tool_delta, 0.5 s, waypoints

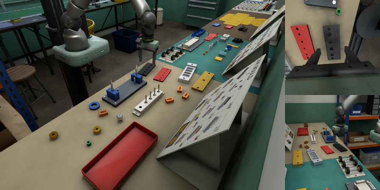R 27 456 883, -1 100 0, -89 -1 46, 74. Camera 516, 0 63 78, 100 0 0

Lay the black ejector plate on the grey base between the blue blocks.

R500501546500499499500
